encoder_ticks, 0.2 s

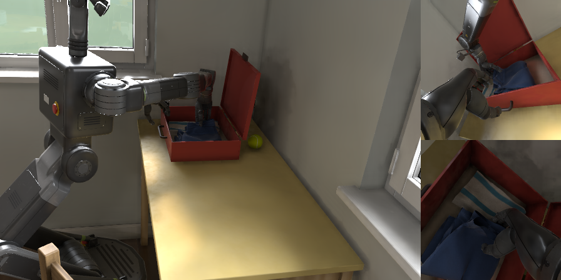R joints 92 -6 -103 37 -79 73 162, 578 16 72, -26 -43 -87, 44 74 -50, 44, tips 15 17 125, 21 77 126, 4 77 125, -13 77 122, -27 79 110. L joints 44 20 -73 141 -16 -111 64, 372 29 138, 42 -4 -91, -90 7 -42, 60, tips 15 -10 124, 21 -84 126, 4 -84 125, -13 -84 122, -28 -87 109. Torso joints 246. Base. Camera -496 -1355 818, 58 69 -43, 79 -61 8
3096,1983,871,2465,1153,2882,3895,44,15,17,125,21,77,126,4,77,125,-13,77,122,-27,79,110,2546,2278,1222,3654,1867,790,2782,60,15,-10,124,21,-84,126,4,-84,125,-13,-84,122,-28,-87,109,246,0,0,2048

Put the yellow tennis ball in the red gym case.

3096,1980,876,2458,1156,2877,3889,44,15,18,125,21,76,125,4,76,125,-13,77,122,-27,79,109,2547,2278,1222,3654,1867,790,2782,59,15,-10,124,21,-84,126,4,-83,125,-13,-84,122,-28,-87,109,246,0,0,2048
